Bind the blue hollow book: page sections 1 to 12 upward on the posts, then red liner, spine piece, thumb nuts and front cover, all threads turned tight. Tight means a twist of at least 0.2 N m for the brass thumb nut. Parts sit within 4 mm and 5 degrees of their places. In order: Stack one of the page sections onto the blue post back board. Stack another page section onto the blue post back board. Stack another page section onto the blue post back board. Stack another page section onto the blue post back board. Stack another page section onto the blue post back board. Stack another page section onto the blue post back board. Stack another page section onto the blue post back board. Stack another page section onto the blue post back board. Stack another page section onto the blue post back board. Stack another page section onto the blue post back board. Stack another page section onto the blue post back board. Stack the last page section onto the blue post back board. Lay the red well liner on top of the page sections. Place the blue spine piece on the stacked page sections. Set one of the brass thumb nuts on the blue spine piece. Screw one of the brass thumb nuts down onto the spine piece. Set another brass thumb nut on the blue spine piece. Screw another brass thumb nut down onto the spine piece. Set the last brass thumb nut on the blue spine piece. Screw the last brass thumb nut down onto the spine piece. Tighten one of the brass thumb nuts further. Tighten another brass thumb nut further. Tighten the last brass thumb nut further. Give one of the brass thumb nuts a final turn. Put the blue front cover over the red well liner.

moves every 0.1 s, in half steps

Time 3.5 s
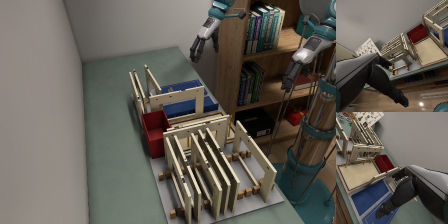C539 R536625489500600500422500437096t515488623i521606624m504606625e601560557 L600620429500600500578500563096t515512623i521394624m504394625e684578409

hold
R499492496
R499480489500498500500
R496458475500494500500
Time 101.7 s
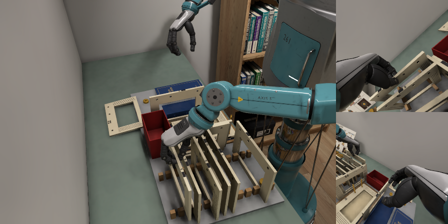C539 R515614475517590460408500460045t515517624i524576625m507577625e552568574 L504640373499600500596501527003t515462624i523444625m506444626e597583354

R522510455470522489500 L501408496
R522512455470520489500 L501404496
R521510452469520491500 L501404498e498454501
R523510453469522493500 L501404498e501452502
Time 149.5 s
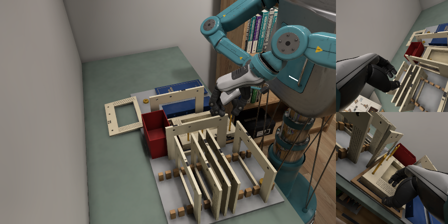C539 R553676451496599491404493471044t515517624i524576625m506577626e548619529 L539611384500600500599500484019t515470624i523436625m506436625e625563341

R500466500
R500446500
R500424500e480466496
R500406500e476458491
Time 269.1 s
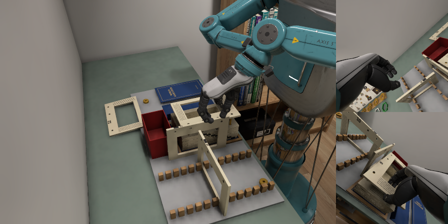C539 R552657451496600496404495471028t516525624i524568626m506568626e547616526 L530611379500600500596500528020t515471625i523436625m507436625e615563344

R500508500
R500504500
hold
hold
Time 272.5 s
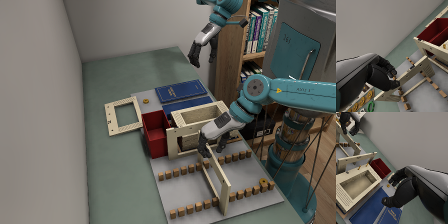C539 R530623473499600497412498452045t515517624i524577625m507577625e542586556 L531644379500600500596500528017t515469625i523437625m507437625e612577344

R429466568502482499500
R431466569502482499500
R431466569502482499500
R432466565502482501500
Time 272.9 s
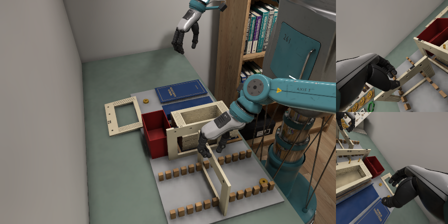C539 R516615488500600499419499441045t515517624i524577625m507577625e550582572 L531644380499600500596500528017t515469625i523437625m507437625e612576344

R438468560502484501500
R454476547502488501500
R470486529502492501500
R486494512
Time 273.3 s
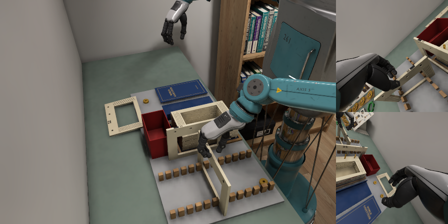C539 R507611496500600500424500435045t515517624i524577625m507577625e554580577 L531644380500600500596500528017t515469625i523437625m507437625e612576344

hold
hold
hold
L500504500
L500510500
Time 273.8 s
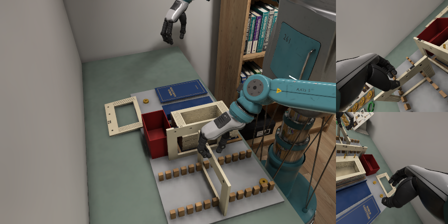C539 R507611497500600500424500435045t515517624i524577625m507577625e554580577 L531644379499600500596500528017t515469625i523437625m507437625e612576344

L500514500499500498500
L500516500
L500516500
L500516500t500496500i500502500m500503500
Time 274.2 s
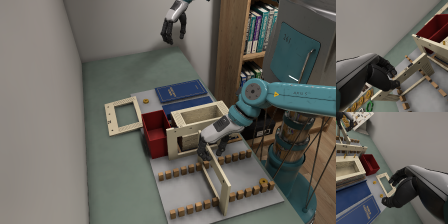C539 R507611497500600500424500435045t515517624i524577625m507577625e554580577 L531647379501600500596499528017t515469625i523437625m507437625e611578345

L500514500t500494500i500504500m500505500
L500514500t500494500i500504500m500505500
L500510500t500494500i500504500m500505500
Lt500494500i500505500m500505500
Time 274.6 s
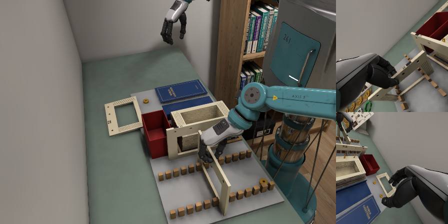C539 R507611497500600500424500435045t515517624i524577625m507577625e554580577 L531650380501600500596499528006t515463625i523442625m507442626e611579345

Lt500499499m500501499
Lt500497499i500502500m500502499
R502502492495502496500 Lt500489497i500502499m499505498
R506504481490508491500 Lt501482494i499505498m499508497
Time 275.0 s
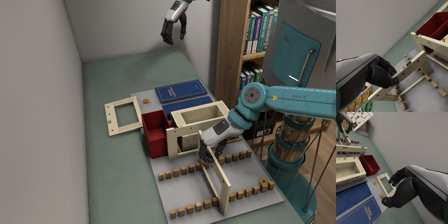C539 R507611495502600497423500436045t515517624i524577625m507577625e554580577 L531650380501600500596500528004t515462625i524443626m507443626e611579345

R511504470485514487500 Lt502478492i498508497m499510496
R516506461480518483500 Li498509496m499510495
R520508456476520482500 L500498500m499511495
R520508454474520484500 L500494500
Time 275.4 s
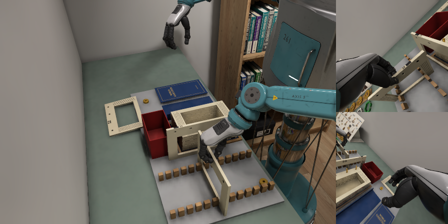C539 R511612486512598482415500447045t515517624i524577625m507577625e552582575 L531650380501600500596499528003t515461625i523443625m506443626e611579345

R518508453473520486500e496510493 L500480500
R520508454473520486500e497510495 L500464500
R520508454473520486500 L500446500e507468496
R520510454471520487500 L500428500
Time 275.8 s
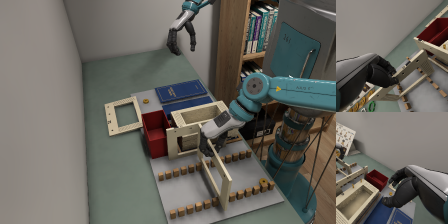C539 R515614475518590460409500460045t515517624i524577625m507577625e552585573 L531641379500600500596500528003t515461625i523443625m506444626e612576344

R520510454470520489500 L500414500
R522510455472520489500 L499408502
R522510455471520491500 L498406499
R520512454469522493500 L500406500e508458502
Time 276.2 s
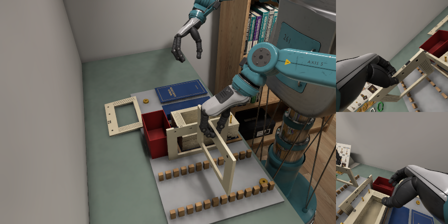C539 R519615466517580442404500472045t515517624i524577625m507577625e551591571 L531624379500600500596500528003t515461625i523443625m506444626e614568344

R522512455469522493500 L500404500e505456506
R525510453469520493500 L498406501e502460507
R523510453470520495500 L494418506500494500500e495462511
R523512453470520497500 L490432514500488500500
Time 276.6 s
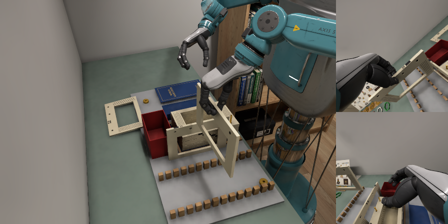C539 R524617455510564424401500487045t515517624i524577625m507577625e551602567 L530605380500600500596500529003t515461625i523443625m506444626e614559345

R523512453470520497500 L482460524500480500500
R523512453469522499500e514574454 L477488533500472500500
R523512451468522501500 L472500537500466500500
R523512451468522501500 L471502539500464500500
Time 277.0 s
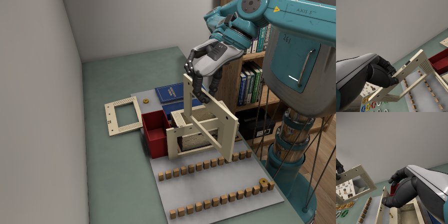C539 R529619443496542410400500504045t515517624i524577625m507577625e554617557 L525600387500600500587499550003t515461625i523443625m506444626e605555352

R523512451468520501500 L471504541500462500500
R525512451468520503500 L471504541498462501500
R523512451469522505500e556574433 L471504541498462501500
R523512451469522507500e559564430 L471504539500464500500
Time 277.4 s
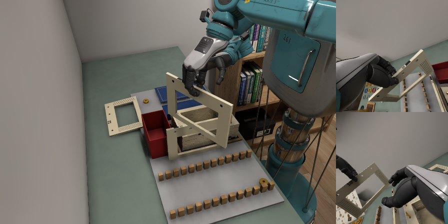C539 R533621432481521404402500519045t515517624i524577625m507577625e565634543 L519601396500600500569500572003t515461625i523443625m506444626e593552364

R522512448470520508500 L469504539500464500500
R521510444473518506500 L469502541500464500500
R510506434479516506500 L471502541499464502500
R497504428486510506500e523510419 L473504540499464502500e460500576
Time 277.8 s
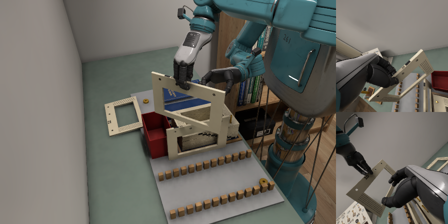C539 R536622419469502405405500531045t515517624i524577625m507577625e577644527 L512602405500600500548500588003t515461625i523443625m506444626e582553378

R488502436493506504500e501496435 L475504534500468500500
R485500454 L479500529500476500500
R491500476 L488500519499486502500
R499500491 L495500509499492502500
